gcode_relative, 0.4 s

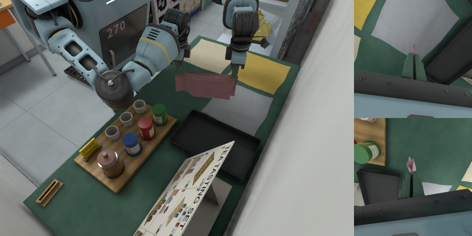R 359 12 179, 0 1 -100, -45 89 1, 3. L 554 113 180, 1 0 -100, 43 -90 1, 2. Base. Camera 777 -524 729, -40 48 -78, 80 60 -4

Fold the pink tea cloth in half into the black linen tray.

T1 G91 G1 X0.1 Y-0.1 Z-0.3 A0.0 B0.0 C0.0 S0.6
T2 G91 G1 X-0.2 Y0.0 Z-0.8 A0.0 B0.0 C0.0 S0.0
